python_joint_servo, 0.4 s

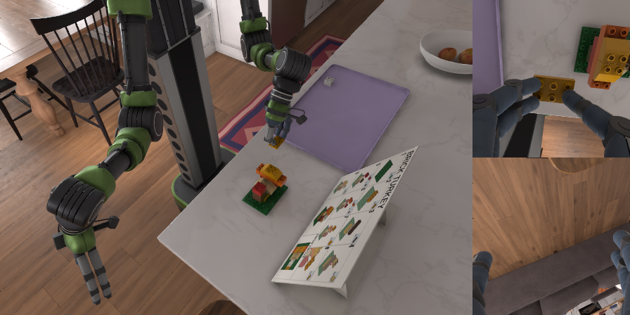R joints 55 29 88 -32 -115 -54, 387 -744 183, 27 -40 -88, 95 -6 32, 126, tips 0 -75 146, 12 74 147, -12 74 147. L joints -35 21 97 30 -93 135, 482 -128 156, -1 3 -100, 3 -100 -3, 23, tips 0 20 145, 12 -20 147, -12 -20 147. Torso joints 764. Base. Camera 827 -681 872, -43 45 -78, 78 63 -7
right.servo_j([0.954, 0.504, 1.542, -0.553, -2.000, -0.937])
right.gripper.move(0.126)
right.move_thumb(0.000, -0.075, 0.146)
right.move_index(0.012, 0.074, 0.147)
right.move_middle(-0.012, 0.074, 0.147)
left.servo_j([-0.619, 0.366, 1.697, 0.516, -1.615, 2.363])
left.gripper.move(0.023)
left.move_thumb(0.000, 0.020, 0.145)
left.move_index(0.012, -0.020, 0.147)
left.move_middle(-0.012, -0.020, 0.147)
torso.move(0.764)
base.move(0.000, 0.000, 0.000)

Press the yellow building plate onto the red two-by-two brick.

right.servo_j([0.954, 0.504, 1.543, -0.552, -2.001, -0.937])
left.servo_j([-0.746, 0.596, 1.335, 0.465, -1.440, 2.391])
left.gripper.move(0.008)
left.move_thumb(0.000, 0.014, 0.143)
left.move_index(0.012, -0.013, 0.145)
left.move_middle(-0.012, -0.013, 0.145)
